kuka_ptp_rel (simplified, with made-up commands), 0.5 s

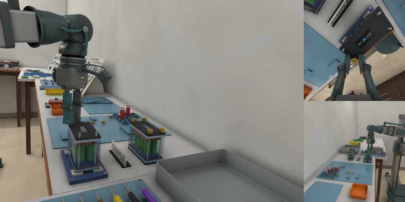R joints 66 97 34 34 0 -97 -112, 267 -477 916, 0 0 -100, -72 69 0, 22. Torso joints 586. Base. Camera -307 -379 1086, 84 -50 -19, -50 -86 9

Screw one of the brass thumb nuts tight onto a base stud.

PTP_REL {A1 0.04, A2 -0.01, A3 0.2, A4 0.3, A5 0.04, A6 -0.09, A7 -41.16}
